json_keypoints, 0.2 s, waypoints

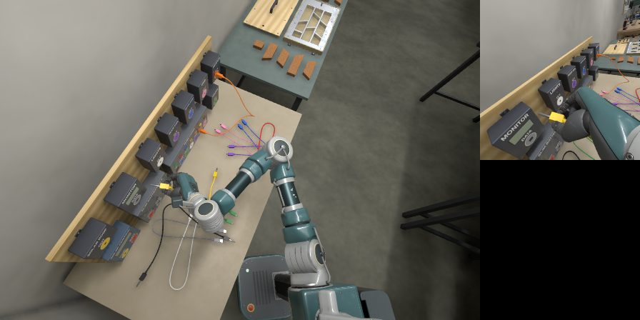R 488 -422 412, 77 -12 -63, -16 -99 0, 2, tips 16 35 124, 16 60 125, 7 45 63, -10 43 56, -22 42 50. Base. Camera 331 -169 1211, -11 -39 -91, -99 9 9
{"arm": {"points": [396.4, -406.9, 488.2, 490.0, -410.6, 412.4, 486.6, -432.5, 412.4], "thumb": [15.9, 35.4, 123.7], "index": [15.8, 60.4, 124.7], "middle": [6.8, 44.9, 62.6], "ring": [-10.4, 43.1, 55.7], "little": [-22.0, 42.1, 50.4]}, "base": [0.0, 0.0, 0.000]}

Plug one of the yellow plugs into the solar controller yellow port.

{"arm": {"points": [412.9, -377.9, 457.7, 500.8, -375.4, 375.5, 499.0, -395.3, 375.4], "thumb": [21.4, 72.4, 104.6], "index": [23.8, 22.7, 101.8], "middle": [6.7, 44.9, 62.5], "ring": [-10.6, 43.4, 55.5], "little": [-21.7, 42.1, 50.4]}, "base": [0.0, -0.1, 0.000]}
